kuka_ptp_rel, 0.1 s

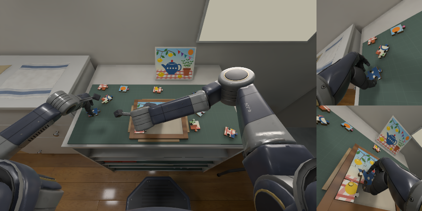R joints 1 80 -107 97 41 -89 114, 430 48 48, 2 -1 -100, 99 -15 2, 27, tips 15 18 124, 15 75 125, 6 43 69, -10 41 61, -21 40 56. L joints 79 68 -100 104 36 -60 55, 490 356 49, 3 0 -100, -95 -31 -3, 32, tips 15 -14 125, 15 -79 126, 6 -44 74, -10 -40 66, -21 -39 60. Torso joints 615. Base. Head 0 54. Camera 107 2 607, 59 0 -81, 0 -100 0

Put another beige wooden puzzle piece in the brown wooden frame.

R: PTP_REL {A1 0.20, A2 0.05, A3 -0.30, A4 0.30, A5 -0.45, A6 0.44, A7 -0.32}
R: GRIP(12.2)
L: PTP_REL {A1 -0.05, A2 -0.70, A3 -0.47, A4 -0.41, A5 -1.10, A6 0.13, A7 0.32}
